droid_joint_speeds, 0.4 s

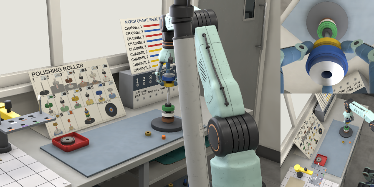R joints 28 24 68 5 79 -48, 492 -246 1014, -1 0 -100, 94 34 -1, 49, tips 0 -33 146, 28 16 146, -28 16 146. Torso joints 163. Base. Camera -673 877 1457, 74 -61 -29, -64 -77 0

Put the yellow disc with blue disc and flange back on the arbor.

[-0.01, 0.01, 0.13, 0.00, -0.15, 0.00, 0.76, 0.000, 0.000, 0.000, 0.000, 0.000, 0.000, 0.000, 0.000, 0.000, 0.000, 0.000, 0.000, 0.000]
